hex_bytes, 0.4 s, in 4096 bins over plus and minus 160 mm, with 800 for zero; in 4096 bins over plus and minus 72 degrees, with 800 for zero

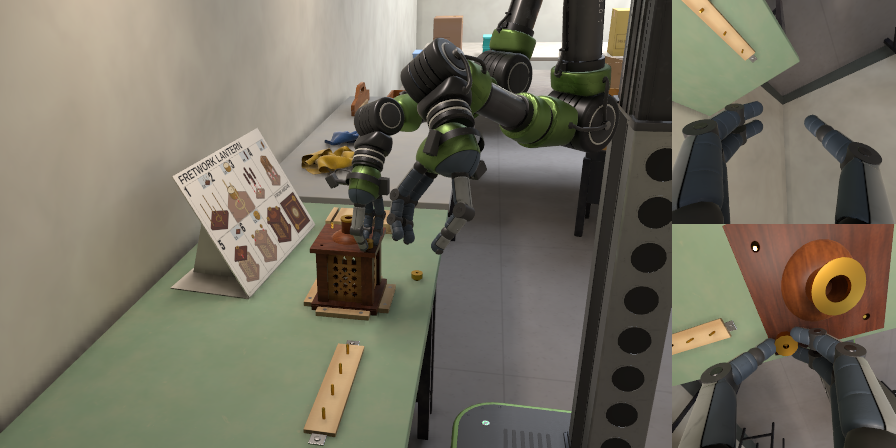R 45 505 1146, 0 100 1, 42 -1 91, 14, tips 0 -16 144, 12 15 146, -12 15 146. L 103 336 773, -34 87 -37, 62 -9 -78, 46, tips 0 32 146, 12 -31 146, -12 -31 147. Base. Camera 1441, -1 38 93, 100 3 0

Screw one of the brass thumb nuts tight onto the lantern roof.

7FC7F87F280A808889FFF8008008008008008008007FA7EC800800800800800800A2C800800800800800800800800800800800800
